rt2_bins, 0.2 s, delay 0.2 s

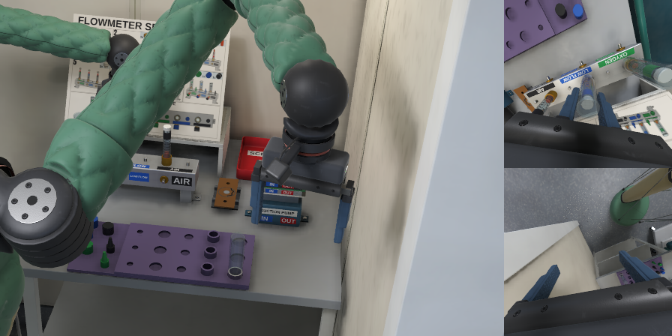R 80 -649 565, 0 0 -100, 0 100 0, 110. L 808 -57 193, 0 0 -100, 42 91 0, 33. Base. Camera -871 -811 1272, 82 20 -54, 28 -96 7

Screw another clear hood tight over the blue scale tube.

0 128 128 128 128 128 128 0 128 128 127 127 128 187 146 128 128 128
